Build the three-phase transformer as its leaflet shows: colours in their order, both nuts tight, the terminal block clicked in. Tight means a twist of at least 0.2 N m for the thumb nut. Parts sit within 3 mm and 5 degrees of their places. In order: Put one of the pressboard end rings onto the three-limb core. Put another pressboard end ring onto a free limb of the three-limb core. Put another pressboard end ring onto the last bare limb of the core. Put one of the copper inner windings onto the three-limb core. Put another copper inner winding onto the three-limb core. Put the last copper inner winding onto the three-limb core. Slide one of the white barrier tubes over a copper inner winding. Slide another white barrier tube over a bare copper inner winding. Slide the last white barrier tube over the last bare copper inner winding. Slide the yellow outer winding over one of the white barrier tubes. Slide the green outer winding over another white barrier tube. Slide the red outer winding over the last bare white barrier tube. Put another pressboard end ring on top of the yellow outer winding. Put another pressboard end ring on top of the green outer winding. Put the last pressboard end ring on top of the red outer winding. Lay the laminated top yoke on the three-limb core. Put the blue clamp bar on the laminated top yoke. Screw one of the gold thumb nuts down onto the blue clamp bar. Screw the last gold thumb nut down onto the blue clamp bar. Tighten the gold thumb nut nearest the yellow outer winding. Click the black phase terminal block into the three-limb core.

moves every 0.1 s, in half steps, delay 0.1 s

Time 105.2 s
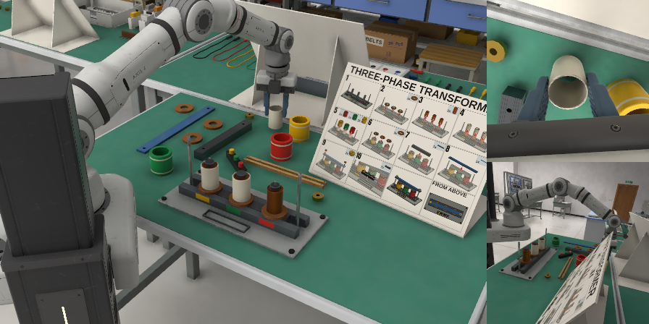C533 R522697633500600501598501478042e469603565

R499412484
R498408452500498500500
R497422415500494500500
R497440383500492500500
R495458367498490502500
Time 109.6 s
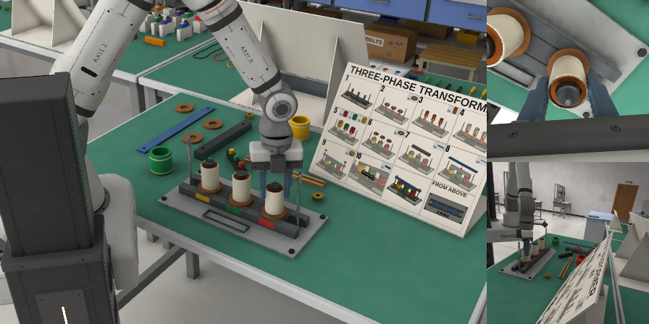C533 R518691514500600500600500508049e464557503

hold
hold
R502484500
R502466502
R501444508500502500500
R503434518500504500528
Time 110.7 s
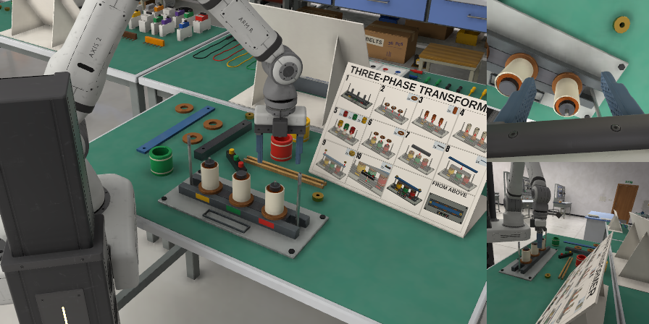C533 R521678535500600500599500489078e458555511

R520518632502532500500
R520518632502534500500
R518520632500534500500
R518520632500532500500
R522520632502532500500
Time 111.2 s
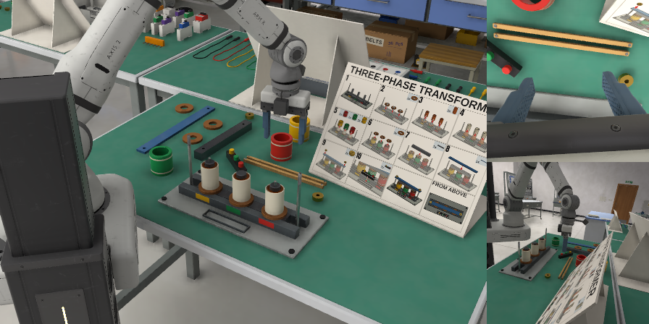C533 R526682569500600500592500461078e465565529

R526520630502534500500
R530520629502534500500
R536520627502532500500
R538518623502532498500
R540520607502528498500
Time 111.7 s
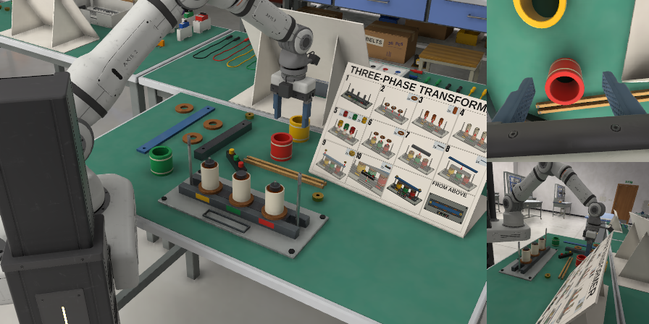C533 R533687601499600500577500436078e472584547

R535520589500524500500
R527518560500516500500
R517516535502510500500
R507508515
hold
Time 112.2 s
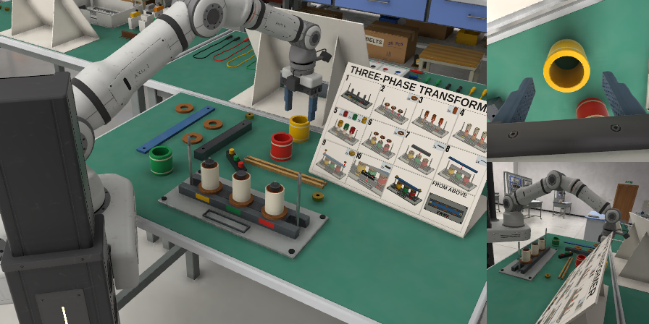C533 R539691616499600500568501426078e477599555

R502500500
hold
hold
R500508500
R500518500
R502536502
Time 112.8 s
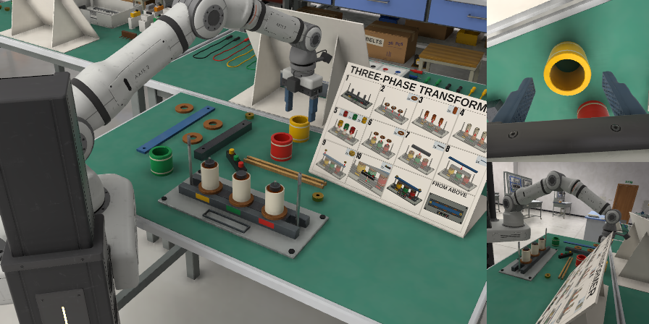C533 R539693616499600501568501427078e477600556

R502544502
R502538502
R500524500500500498500
R500510500
R500504500
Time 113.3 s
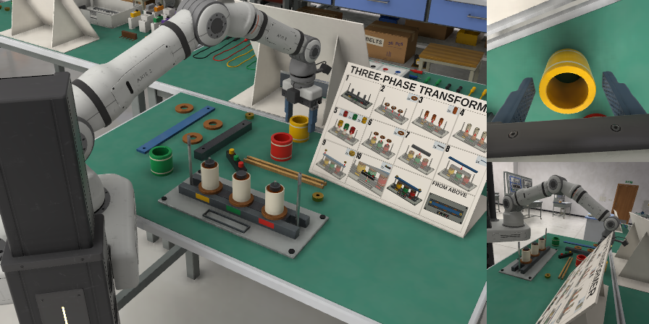C533 R539701616500600501568500427078e478604557

hold
R500500500500500500471
hold
hold
hold
hold
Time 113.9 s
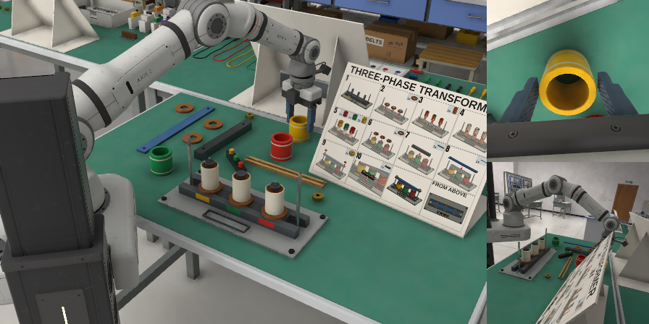C533 R539701616500600501568500427059e478604557

hold
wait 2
R500484498
R498464496
R491432487500502500500
R478408474500504500500
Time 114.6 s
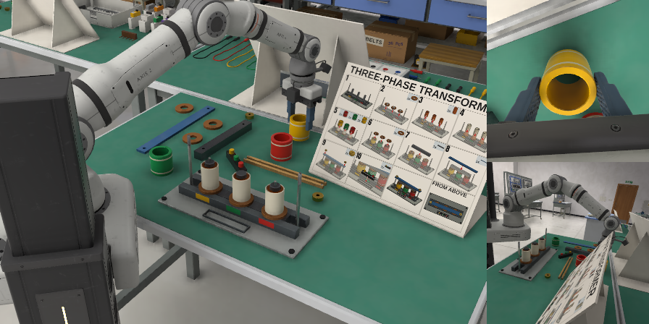C533 R539695615500600500568500426059e477600556

R464398453500508500500
R449402434500510500500
R436420417500512502500
R429434408500514502500
R426450402498514502500
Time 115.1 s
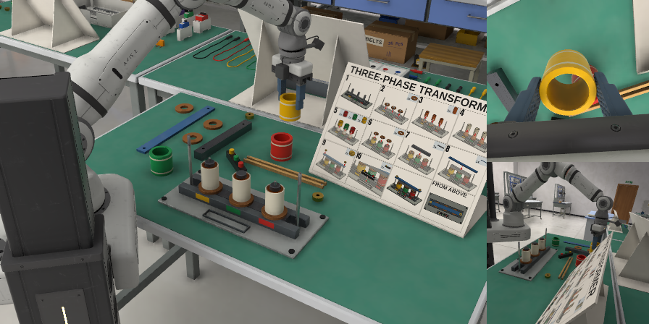C533 R527675601500600501562501421059e465572542

R422460397498514500500
R420470397498516500500
R420474395500516500500
R420478395500516502500
R420480395500516502500
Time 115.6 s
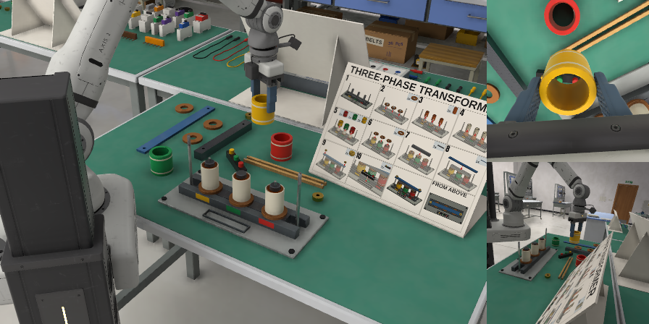C533 R506666572500600501550501413059e448553524

R418482395498516502500
R420486395498516500500
R420496395498514500500
R424510400500514500500
R438530421500512502500
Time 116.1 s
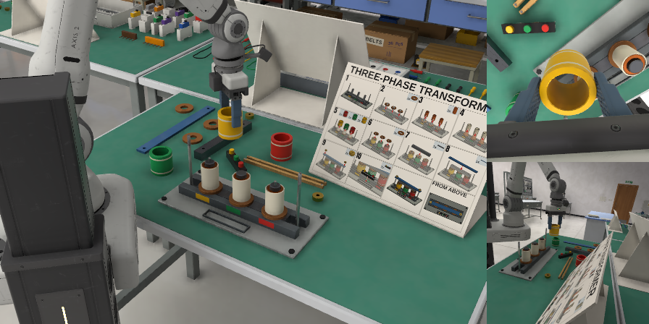C533 R488664549501600501539500408059e430544507

R456546442500510502500
R476546470
R489534487
R496516496
hold
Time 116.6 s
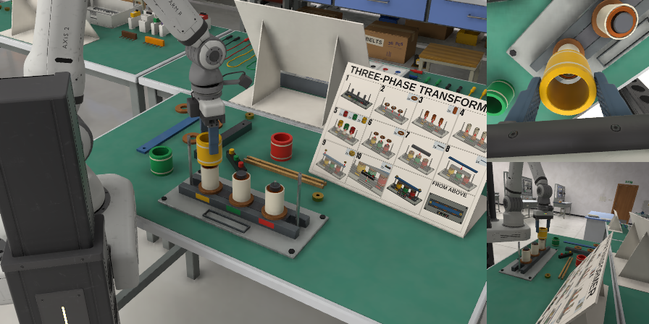C533 R480674538500600501534501406059e431544506

hold
hold
hold
R500500502
R500504500
R500508500
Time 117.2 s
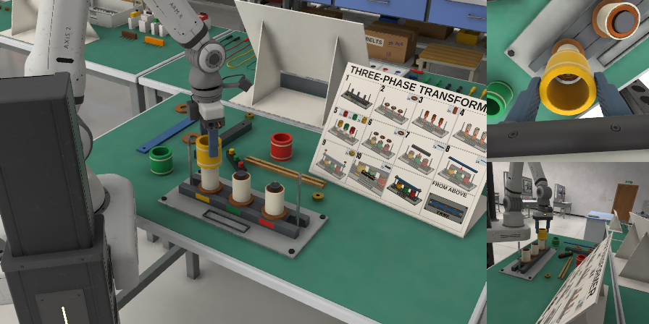C533 R480675538500600501534501406059e431544506

R500508500
R500506500
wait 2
R500498500
hold
R500500500
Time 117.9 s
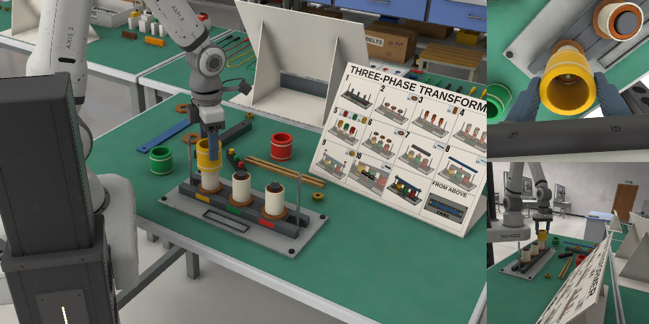C533 R480677538500600501534501406059e433544507

R500512500
R500528500
R500548500
R500560500
R500554498
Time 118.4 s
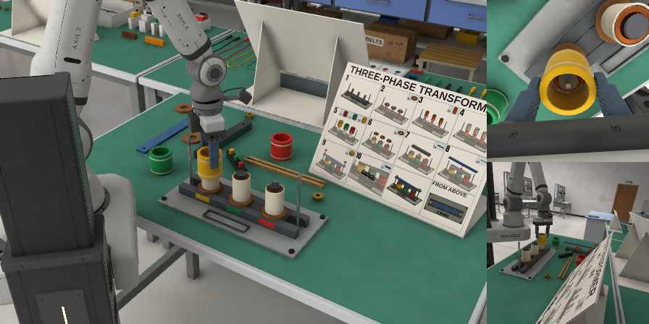C533 R480686538500600501534501406059e440547512

R500538500500500500515
R498516500500500500507
hold
hold
hold
hold
